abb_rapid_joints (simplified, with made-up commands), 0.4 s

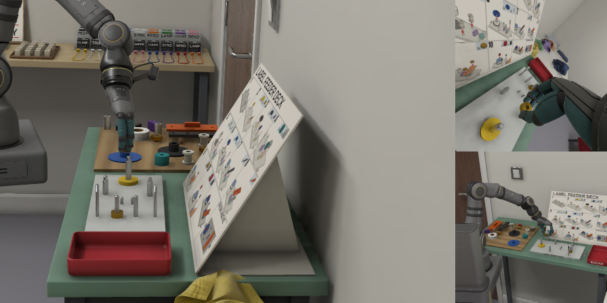R joints 0 10 -48 117 -35 39 77, 291 -351 105, 0 1 -100, -18 -98 -1, 14, tips 12 25 104, 20 51 105, 5 53 105. Torso joints 511. Base. Camera -42 -1750 541, 35 89 -29, 93 -35 5
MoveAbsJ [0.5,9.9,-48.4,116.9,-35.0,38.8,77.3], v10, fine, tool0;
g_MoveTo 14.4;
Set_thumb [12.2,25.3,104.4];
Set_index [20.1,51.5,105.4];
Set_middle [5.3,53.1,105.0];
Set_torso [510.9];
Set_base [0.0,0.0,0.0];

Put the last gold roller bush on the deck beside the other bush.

MoveAbsJ [25.2,26.4,-40.1,95.1,-12.0,36.0,50.0], v300, fine, tool0;
g_MoveTo 0.1;
Set_thumb [13.3,35.9,101.3];
Set_index [19.1,45.8,103.6];
Set_middle [5.1,48.2,103.1];
Set_base [0.0,0.1,0.0];
